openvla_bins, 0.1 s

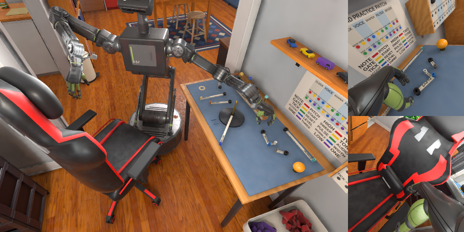R -518 -147 1075, 1 67 74, -13 73 -67, 96, tips 15 -12 123, 21 106 124, 4 106 125, -13 107 122, -28 104 102. L 513 38 1073, 11 79 60, -97 -4 22, 36, tips 15 -21 125, 23 -72 125, 6 -72 125, -10 -40 66, -22 -39 60. Base. Camera 1604, -1 -67 -74

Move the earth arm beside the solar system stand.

128 128 128 128 128 128 255 128 128 128 128 128 128 128 128 128 128 128 128 128 128 128 130 133 129 136 126 135 96 128 128 128 128 128 128 128 128 128 128 128 128 128 128 128 128 128 128
